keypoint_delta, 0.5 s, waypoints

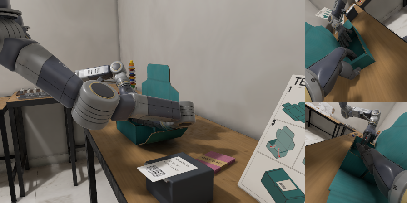R -36 328 932, -36 88 30, -35 -43 83, 29, tips 55 104 74, 26 143 97, 5 154 102, -18 145 97, -40 122 86. L -112 288 1117, 6 100 -4, -45 7 89, 21, tips 16 -35 122, 23 -71 125, 7 -71 124, -10 -42 56, -21 -40 54. Base. Camera 1095, -1 20 98, 100 3 0

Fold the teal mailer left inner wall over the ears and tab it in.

R502502500499501498496496505t501499500i500500500r500499501l500500500 L505520497496497488478502525t500489497i499507498m499507499r499499500l499498498 B500500500
